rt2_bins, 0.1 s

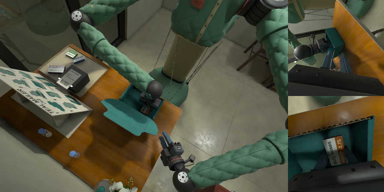R 623 -2 771, 0 1 -100, -2 100 1, 50. L 752 150 860, -63 -64 -43, 57 0 -82, 26. Base. Camera 966 65 1565, -44 -14 -89, -51 85 12

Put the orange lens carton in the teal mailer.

0 128 127 127 128 128 128 148 128 128 128 128 128 128 194 128 128 128
